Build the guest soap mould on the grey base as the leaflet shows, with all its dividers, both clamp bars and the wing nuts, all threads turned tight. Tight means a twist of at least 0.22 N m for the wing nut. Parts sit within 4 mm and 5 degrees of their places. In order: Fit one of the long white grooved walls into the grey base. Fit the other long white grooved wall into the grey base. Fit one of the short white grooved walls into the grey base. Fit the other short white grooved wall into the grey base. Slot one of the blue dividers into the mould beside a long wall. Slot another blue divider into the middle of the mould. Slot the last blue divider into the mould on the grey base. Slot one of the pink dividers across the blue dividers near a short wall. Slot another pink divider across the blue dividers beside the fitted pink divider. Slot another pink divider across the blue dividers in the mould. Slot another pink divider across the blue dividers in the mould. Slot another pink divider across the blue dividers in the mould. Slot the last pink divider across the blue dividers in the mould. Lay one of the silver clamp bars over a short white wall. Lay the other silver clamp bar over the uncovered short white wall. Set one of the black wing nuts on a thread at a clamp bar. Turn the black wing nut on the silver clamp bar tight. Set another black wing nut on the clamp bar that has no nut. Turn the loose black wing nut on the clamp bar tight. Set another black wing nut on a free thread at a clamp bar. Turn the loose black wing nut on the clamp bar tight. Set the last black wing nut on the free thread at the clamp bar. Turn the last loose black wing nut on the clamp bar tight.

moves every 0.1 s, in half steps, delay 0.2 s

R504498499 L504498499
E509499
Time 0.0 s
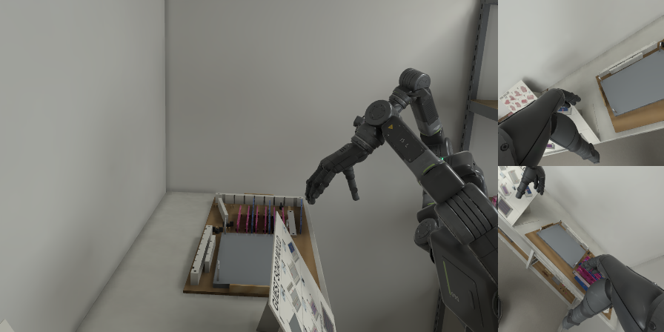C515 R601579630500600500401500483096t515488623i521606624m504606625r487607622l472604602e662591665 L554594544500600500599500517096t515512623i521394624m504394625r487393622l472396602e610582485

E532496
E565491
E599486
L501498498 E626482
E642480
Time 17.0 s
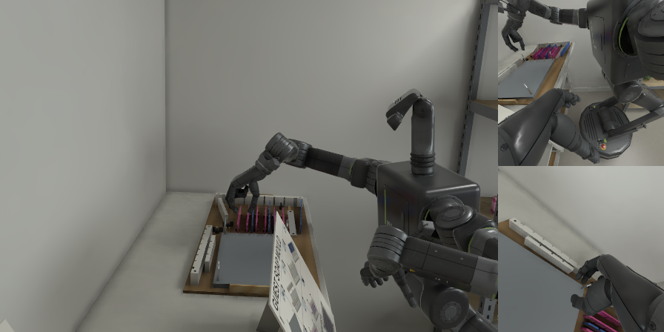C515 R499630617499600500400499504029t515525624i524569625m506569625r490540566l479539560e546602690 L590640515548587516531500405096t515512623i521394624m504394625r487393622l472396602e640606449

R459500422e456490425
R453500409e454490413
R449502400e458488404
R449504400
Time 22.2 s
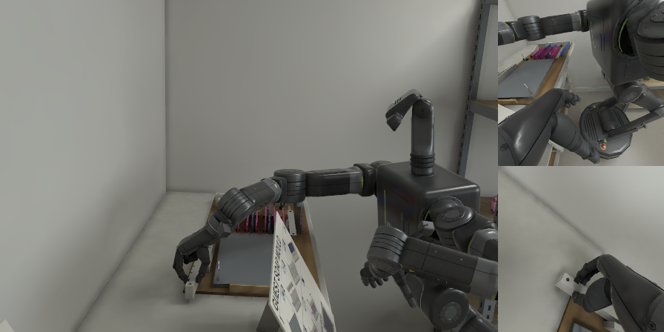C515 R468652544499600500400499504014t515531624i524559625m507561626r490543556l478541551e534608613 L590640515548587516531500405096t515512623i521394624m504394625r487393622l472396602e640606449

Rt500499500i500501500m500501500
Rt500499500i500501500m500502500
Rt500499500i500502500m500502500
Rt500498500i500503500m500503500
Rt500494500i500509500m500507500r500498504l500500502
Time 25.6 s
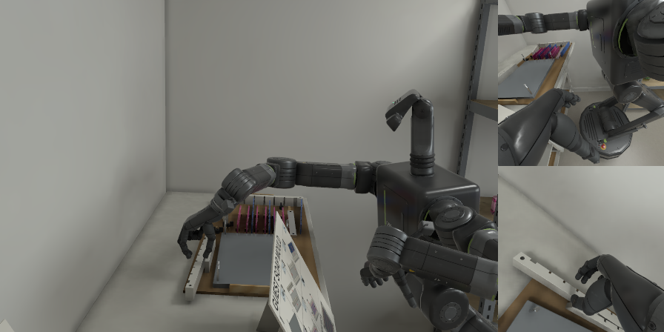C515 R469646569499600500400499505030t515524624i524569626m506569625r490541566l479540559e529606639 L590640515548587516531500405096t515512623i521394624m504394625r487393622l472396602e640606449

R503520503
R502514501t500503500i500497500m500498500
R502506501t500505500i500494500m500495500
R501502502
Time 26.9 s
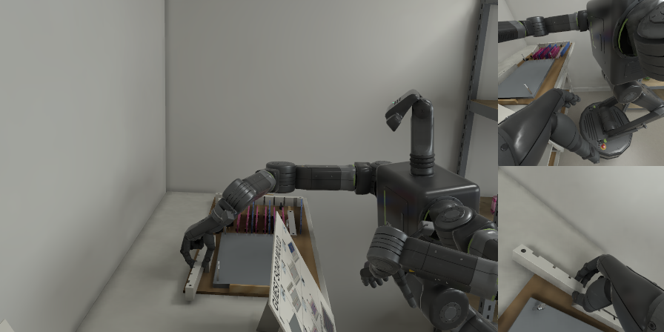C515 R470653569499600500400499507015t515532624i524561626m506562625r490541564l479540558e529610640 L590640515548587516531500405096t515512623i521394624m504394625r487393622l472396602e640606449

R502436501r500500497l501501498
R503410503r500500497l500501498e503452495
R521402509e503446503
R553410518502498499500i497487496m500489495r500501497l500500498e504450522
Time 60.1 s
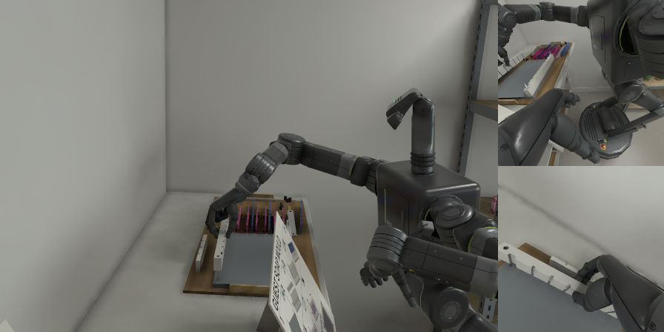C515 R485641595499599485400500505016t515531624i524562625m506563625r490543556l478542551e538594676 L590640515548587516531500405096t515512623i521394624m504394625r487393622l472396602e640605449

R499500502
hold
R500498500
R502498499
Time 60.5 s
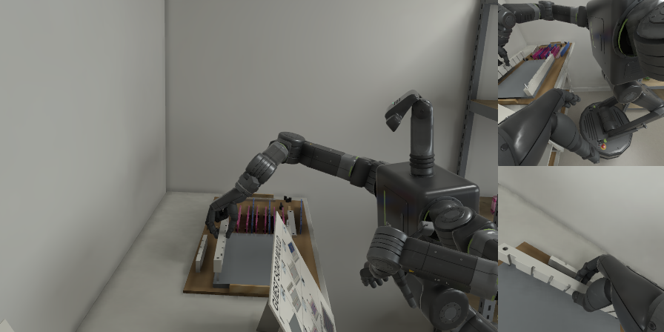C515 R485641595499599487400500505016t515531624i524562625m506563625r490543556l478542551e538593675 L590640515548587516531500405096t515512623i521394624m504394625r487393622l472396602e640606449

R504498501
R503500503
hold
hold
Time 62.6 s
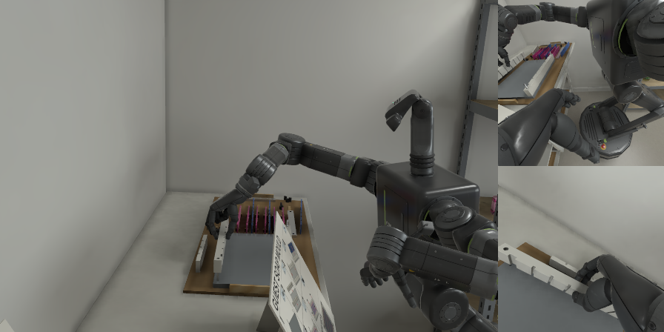C515 R485642595498599484400499504016t515531624i524562626m506563625r490543556l478542551e538595676 L590640515548587516531500405096t515512623i521394624m504394625r487393622l472396602e640606449

hold
R502506501
R501518502
R501526502
R501522502e501506502
R501518504498500501500e500506500
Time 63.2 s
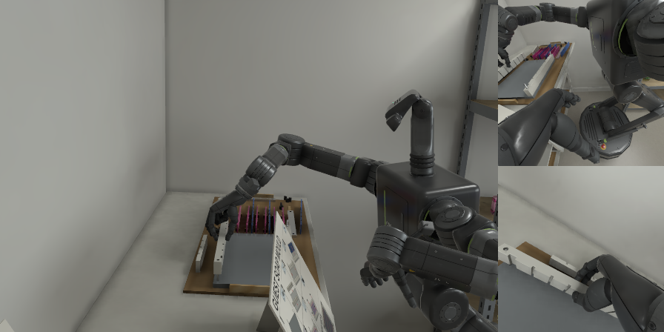C515 R484644595498599484400499504016t515531624i524562626m506563625r490543556l478542551e538596676 L590640515548587516531500405096t515512623i521394624m504394625r487393622l472396602e640606449

R501516502e501504502
R501516504
R501508502
hold
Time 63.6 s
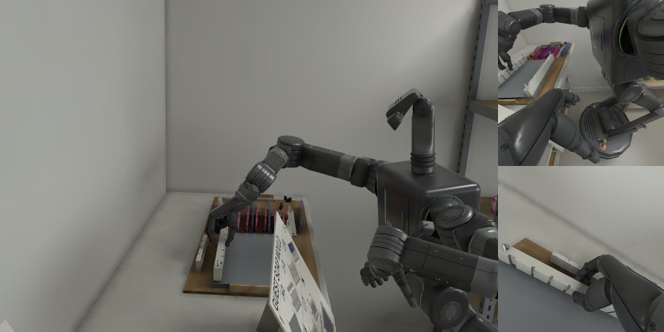C515 R484649595498599484400499504016t515531624i524562626m506562625r490543556l478542551e538597676 L590640515548586516531500405096t515512623i521394624m504394625r487393622l472396602e640606449

hold
R501502502t501506499i499497499m500498500
R501500502t500499500i500499500m500499500
Ri500501500m500501500
Rt500499500i500502500m500502500
Rt500498500i500503500m500503500
Rt500497500i500503500m500503500
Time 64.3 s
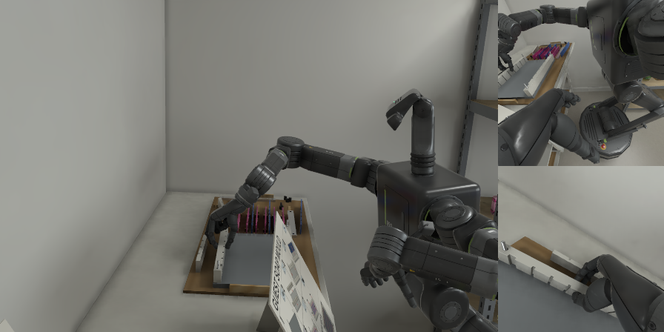C515 R484650595498599484400499504018t515530625i524562626m506563625r490543556l478542551e538598677 L590640515548587516531500405096t515512623i521394624m504394625r487393622l472396602e640606449

Rt500495500i500506500m500505500r500500503l500499503
Rm500503500r500499504
Ri500503500m500502500r500498507l501498506
Rl500499504
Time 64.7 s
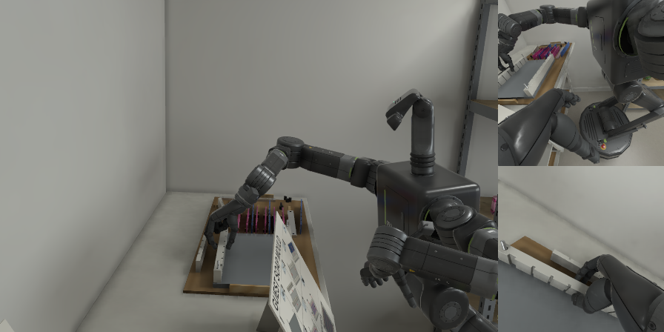C515 R484650595498599484400499504025t515526625i524566626m506567625r490543556l478541551e538598677 L590640515548587516531500405096t515512623i521394624m504394625r487393622l472396602e640606449

R501482502t500502500i500498500m500499501r500499506l501499505
R501456502t501512498i499494499m500496499r500500503l501500502
R500438523502498499500t500503500i500497500m500498500r500500502l501500502
R499444563504494499500t501507498i500496499m500496499l500500501
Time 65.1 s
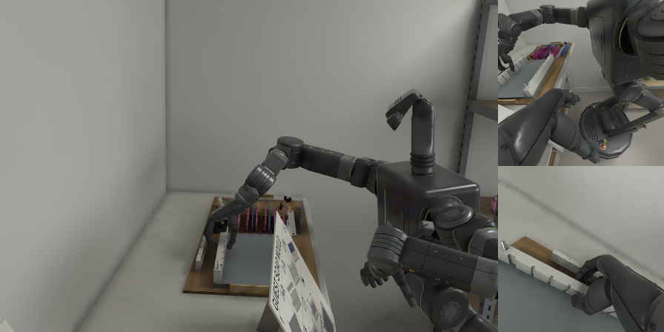C515 R484649595498599484400499504030t515524625i524569626m506569625r490540564l478540557e538597677 L590640515548587516531500405096t515512623i521394624m504394625r487393622l472396602e640606449

R496464597504492499500t502516494i499491497m500491497r500500498l500500499e541492571
R494482616504492499500t500502500i500499500m500499500r500499500l500499500e550500579
R494492618506492500500t500506498i499497499m500498499r500500498l500500499e554508578
R494496618506492500500t499488504i501505502m500504502r500500501l500500501e556510573
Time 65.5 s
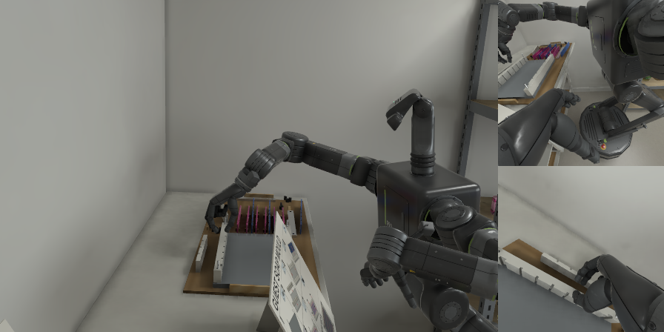C515 R484639605499599486400499501011t516536622i523562624m506563624r490540565l479539559e543594684 L590640515548586516531500405096t515512623i521394624m504394625r487393622l472396602e640606449

R494498616506492500500
R494498616506492500500t499491502
R494498616506492500500i500501500r500500501
R492498619506492500500
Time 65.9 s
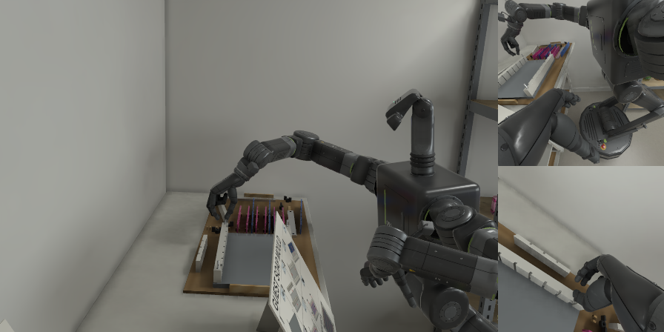C515 R483639628500599489400500496017t515532624i524564625m506564625r490540565l479539559e554596699 L590640515548587516531500405096t515512623i521394624m504394625r487393622l472396602e640606449

R494498616504494501500
R493500614506494500500e553508539
R493500614506492500500
R491498615506492500500
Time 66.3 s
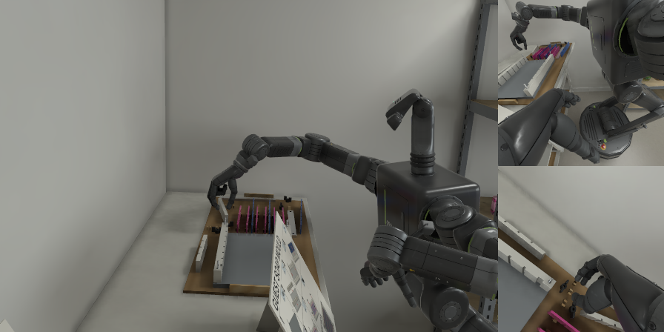C515 R482639651500600493400499491021t515529624i524565625m506564625r490540566l479539559e566600709 L590640515548587516531500405096t515512623i521394624m504394625r487393622l472396602e640606449

R495504614506492500500
R494510610506492500500
R494520589504494501500
R496530559504496501500
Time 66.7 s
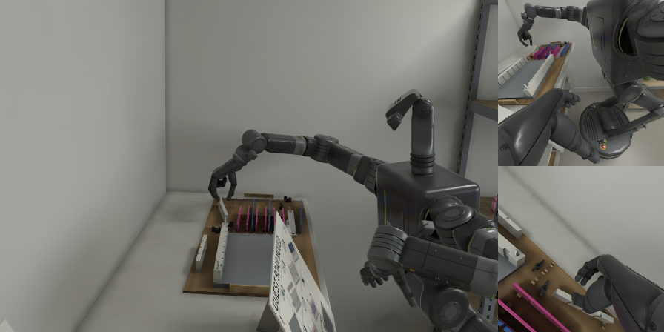C515 R482639674500600497401500485021t515529624i524565625m506564625r490540566l479539559e575602714 L590640515548587516531500405096t515512623i521394624m504394625r487393622l472396602e640606449

R499530532
R499516511502498501500
R501504502
hold
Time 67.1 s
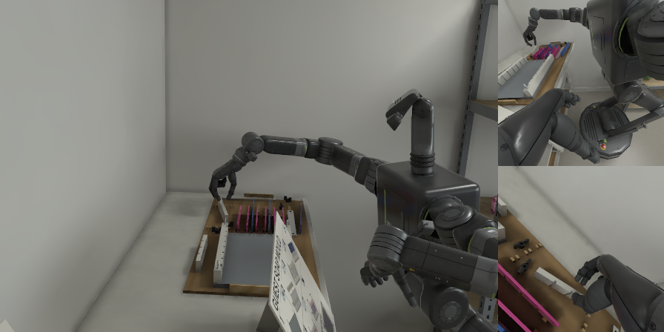C515 R481644688500600500402500482021t515529624i524565625m506564625r490540566l479539559e579604716 L590640515548587515531500405096t515512623i521394624m504394625r487393622l472396602e640606449

hold
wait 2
R499498496
hold
R499498496
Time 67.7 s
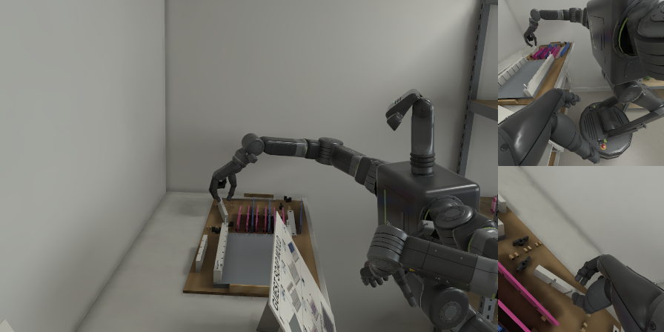C515 R481645688500600500402500482021t515529624i524565625m506564625r490540566l479539559e579605716 L590640515548587515531500405096t515512623i521394624m504394625r487393622l472396602e640606449

hold
hold
hold
R502510499
R502522499
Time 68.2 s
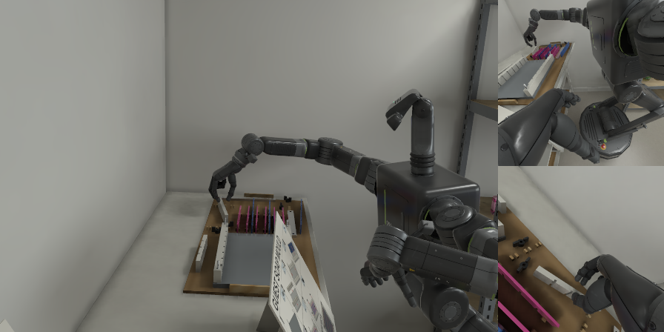C515 R481645688500600500402500482021t515529624i524565625m506564625r490540566l479539559e579605716 L590640515548587515531500405096t515512623i521394624m504394625r487393622l472396602e640606449

R502530499
R502526499
R499520498
R499514498t500503500i500498500m500498500
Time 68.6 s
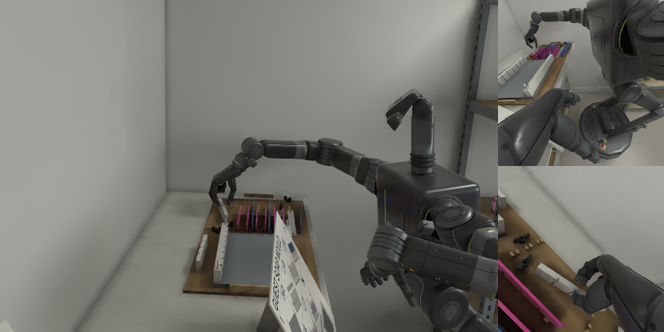C515 R481650687500600500402500482021t515529624i524565625m506564625r490540566l479539559e579606716 L590640515548587515531500405096t515512623i521394624m504394625r487393622l472396602e640606449

R499508498t500505500i500496500m500495500
Ri500496500
R502500499t500504500i500495500m500495500
Rt500504500i500495500m500495500
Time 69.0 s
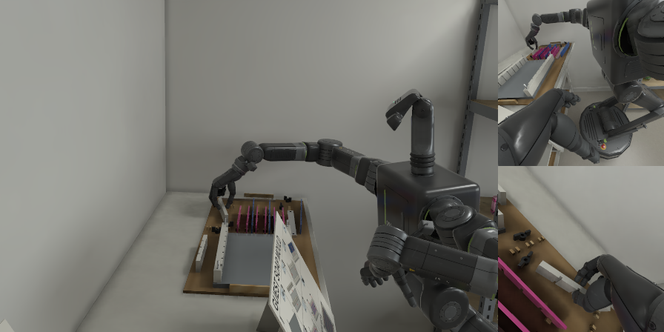C515 R481652687500600500402500482015t515532624i524562625m506561625r490540566l479539559e579606716 L590640515548587515531500405096t515512623i521394624m504394625r487393622l472396602e640606449

Ri500495500m500498500
Rt500501500i500499500
Rt501505498i499498499m500498498r500500499
Rt501510497i499496498m500495498r500500497l501500497
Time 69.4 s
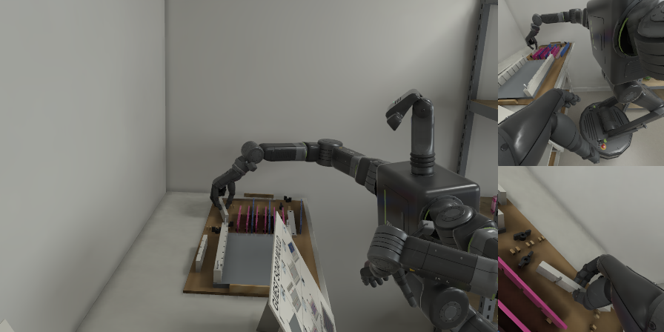C515 R481652687500600500402500482009t515534625i524558626m506558626r490540566l479539559e579606716 L590640515548587515531500405096t515512623i521394624m504394625r487393622l472396602e640606449

Rt501512496i499495498m500494498
R500486500r500500497
R500466500t501512496i499494498r500500497l501500498
R502436493498496501500m499494497r500500497l500500498
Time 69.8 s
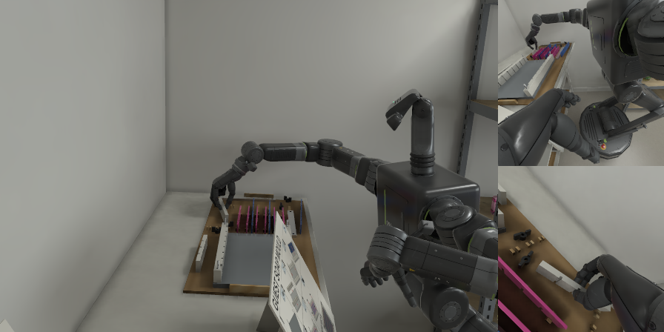C515 R481652687500600500402500482008t515535624i524558625m507558625r490540563l479539557e579606716 L590640515548587515531500405096t515512623i521394624m504394625r487393622l472396602e640606449

R505414482498490501500r500500497l500500498e493480498
R511410457500482500500r500500497l500500498e488476493
R518426426502474499500e483478490
R523450400502468499500r500501498l500501498e478484488
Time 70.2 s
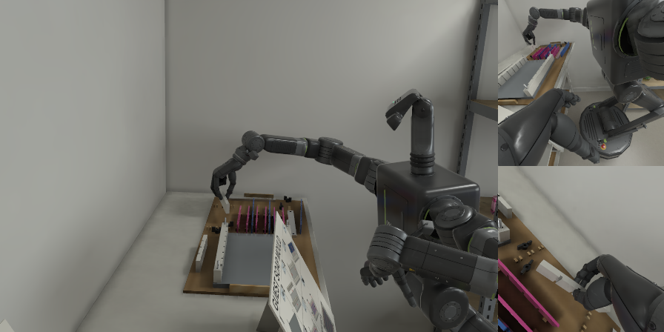C515 R482640685499600499403499477007t515535624i524558625m506557625r490540560l479539554e579604716 L590640515548587515531500405096t515512623i521394624m504394625r487393622l472396602e640606449

R526466388500466500500
R528478386500466500500
R530486385499466498500r499501499l500501499
R529490384500466500500
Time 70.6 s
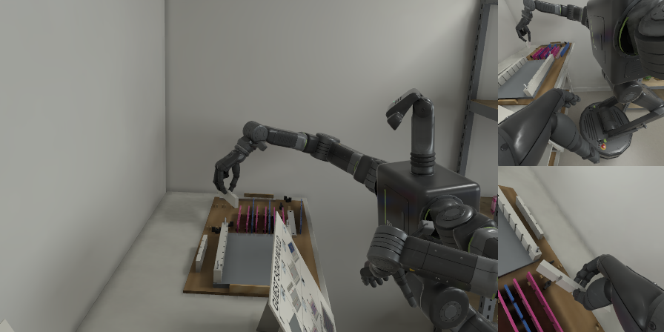C515 R486631666499600500409500458007t515535624i524558625m506557625r491541558l479540552e574600714 L590640515548587515531500405096t515512623i521394624m504394625r487393622l472396602e640606449

R529494384498466501500e462484476
R529496384498466501500r500501499l500501499e460482470
R530496385499466498500e454482463
R530496385499466498500e451486458
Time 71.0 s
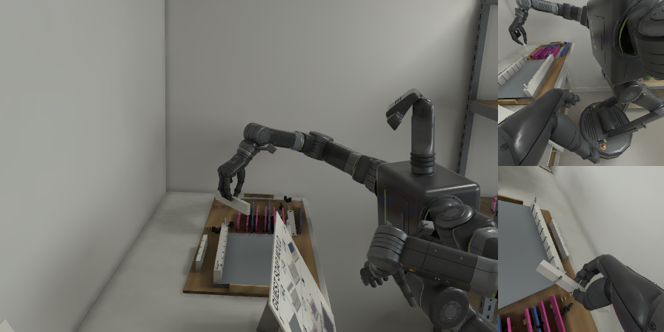C515 R491629643499600500422500438007t515535624i524558625m506557625r490541557l478541551e567598710 L590640515548587515531500405096t515512623i521394624m504394625r487393622l472396602e640606449

R530498385500466500500e449488454
R530498385498466501500e447486446
R530500385498468501500
R528498386498468501500
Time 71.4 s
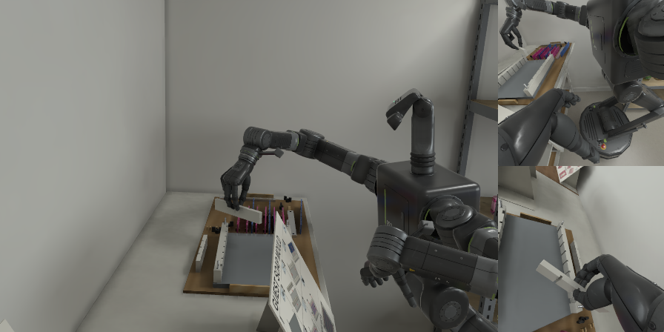C515 R496629620500600501438500421007t515535624i524558625m506557625r490542556l478542551e557595702 L590640515548587515531500405096t515512623i521394624m504394625r487393622l472396602e640606449

R530498385500466500500
R530496385500466500500e449488423
R530498385500466500500e452492418
R530500387498466501500e454496411
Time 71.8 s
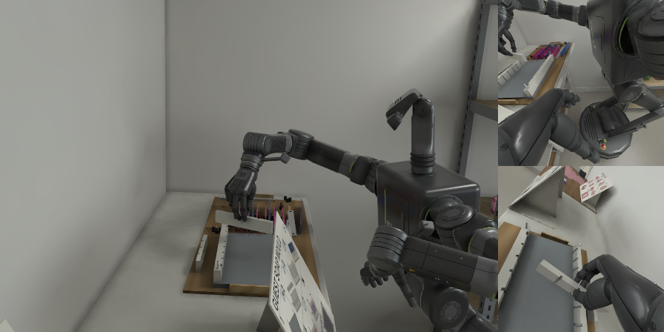C515 R501629597500600500458500409007t515535624i524558625m506557625r490542556l478542551e546593689 L590640515548587515531500405096t515512623i521394624m504394625r487393622l472396602e640606449

R530502385498466501500e460498410
R529508390498468501500
R529514396500470500500
R524528416500472500500
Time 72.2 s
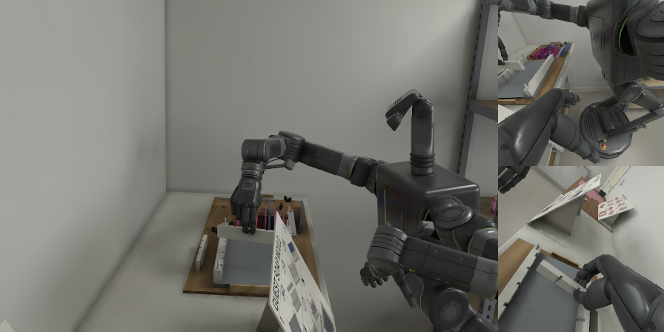C515 R506630571500600500483500402007t515535624i524558625m506557625r490542556l478542551e535592668 L590640515548587515531500405096t515512623i521394624m504394625r487393622l472396602e640606449

R515536444498478501500
R507532473498486501500
R504516493
hold
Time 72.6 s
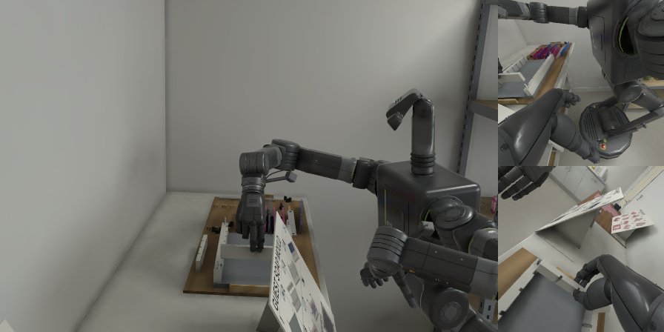C515 R509636558500600500497500400007t515535624i524558625m506557625r490542556l478542551e531595657 L590640515548586516531500405096t515512623i521394624m504394625r487393622l472396602e640606449

hold
hold
hold
hold
R502498506
